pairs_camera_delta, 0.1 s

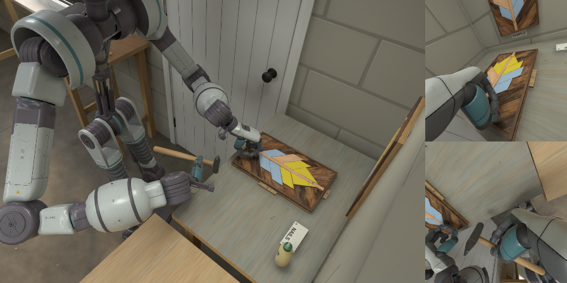R -50 80 1166, 25 -66 71, -15 70 70, 6, tips 21 44 153, 34 68 154, 7 71 154. L 156 60 1320, 9 77 64, -99 13 -2, 0, tips 24 -49 133, 28 -64 135, 9 -55 81. Base. Camera 1897, 3 -69 -73

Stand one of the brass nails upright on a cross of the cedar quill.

R: position x=-1 y=+0 z=+0 rotation rx=+0.0 ry=+0.1 rz=+0.0 grip=-6 thumb thumb_x=+6 thumb_y=+31 thumb_z=-13 index index_x=-4 index_y=-19 index_z=-9 middle middle_x=+0 middle_y=-12 middle_z=-6 | L: position x=-4 y=+5 z=+0 rotation rx=+5.7 ry=-0.2 rz=+0.4 thumb thumb_x=+0 thumb_y=-3 thumb_z=-2 index index_x=+0 index_y=+3 index_z=-2 middle middle_x=+0 middle_y=+0 middle_z=+0 | base forward=+0 left=+0 turn_left=+0.0
